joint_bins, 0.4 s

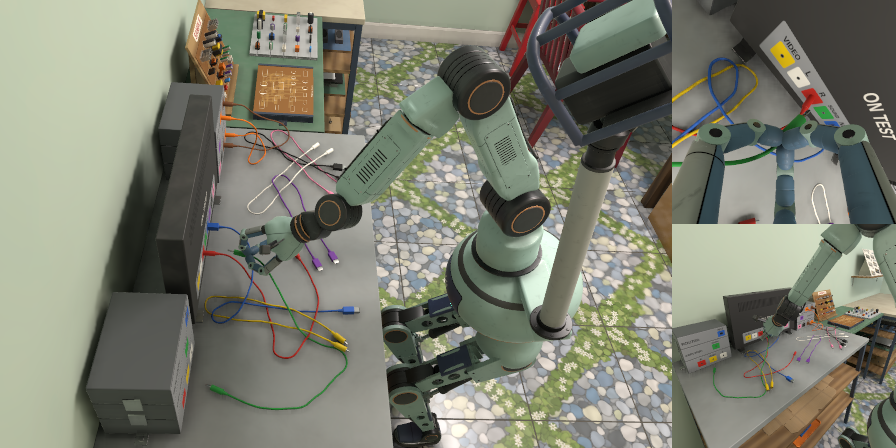R joints -16 14 120 61 -22 18, 550 90 110, 73 -9 -67, 19 -93 33, 1, tips 0 -9 133, 5 3 130, -8 6 133. Torso joints 171. Base. Camera 481 931 1123, -9 -68 -73, -100 4 9

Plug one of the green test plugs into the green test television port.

163 135 118 38 163 176 0 128 128 128 128 128 128 128 128 128 128 128 128 128
